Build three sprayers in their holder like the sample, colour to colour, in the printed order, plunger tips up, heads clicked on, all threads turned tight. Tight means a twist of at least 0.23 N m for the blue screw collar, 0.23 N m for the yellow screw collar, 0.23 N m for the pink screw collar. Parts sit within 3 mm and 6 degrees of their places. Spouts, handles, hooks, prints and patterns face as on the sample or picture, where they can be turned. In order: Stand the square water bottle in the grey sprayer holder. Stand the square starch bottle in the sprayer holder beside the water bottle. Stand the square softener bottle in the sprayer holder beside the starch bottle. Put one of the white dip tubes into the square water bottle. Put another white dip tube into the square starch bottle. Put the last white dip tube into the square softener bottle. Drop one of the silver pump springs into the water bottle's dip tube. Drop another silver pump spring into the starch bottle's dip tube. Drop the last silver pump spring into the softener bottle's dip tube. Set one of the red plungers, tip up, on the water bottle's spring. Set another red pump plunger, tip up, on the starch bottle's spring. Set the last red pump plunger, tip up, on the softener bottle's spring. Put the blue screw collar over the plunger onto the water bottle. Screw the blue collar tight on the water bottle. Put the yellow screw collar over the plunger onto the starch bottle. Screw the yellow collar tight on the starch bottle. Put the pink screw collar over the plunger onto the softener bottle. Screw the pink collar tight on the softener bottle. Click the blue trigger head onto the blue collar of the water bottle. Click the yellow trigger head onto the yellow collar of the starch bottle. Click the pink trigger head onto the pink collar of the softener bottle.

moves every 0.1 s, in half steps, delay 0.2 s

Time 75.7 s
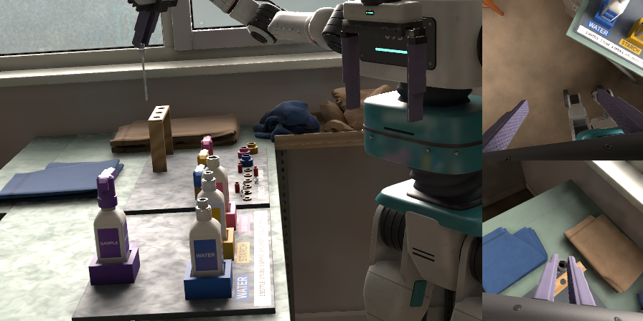C516 R424562780463584540572499569017e511551754 L549568557500600500444500583128e615510523

R471496398
R476496396
R483496394499502502500
R490496394
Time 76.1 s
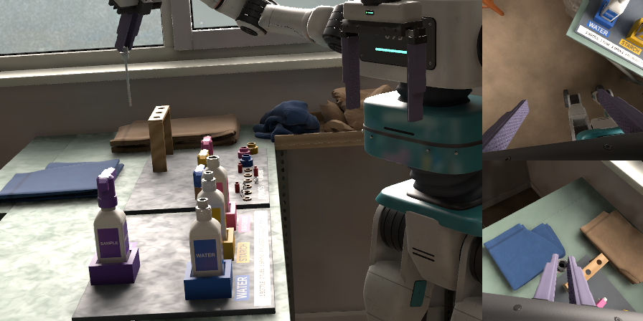C516 R416561758463584540573499568017e504545749 L549568557500600500444500583128e615510523

R497496392e475472470
R505496393e474472467
R512494396498502499500
R517496395
